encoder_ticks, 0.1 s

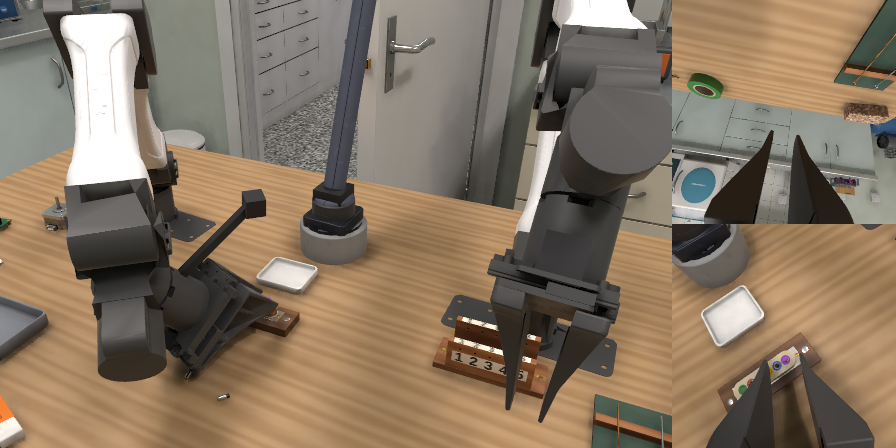R joints 43 37 92 73 53 57, 201 10 41, -63 23 -74, 36 93 -2, 30. L joints -11 -36 135 40 82 -8, 302 330 128, 66 -1 -75, 0 100 0, 21. Camera 640 344 457, -77 -41 -50, -47 88 0
2536,2474,3090,2883,2656,2694,30,1925,1640,3581,2505,2987,1955,21

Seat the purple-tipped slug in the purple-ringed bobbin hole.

2536,2472,3081,2896,2657,2694,30,1925,1640,3581,2505,2987,1955,21
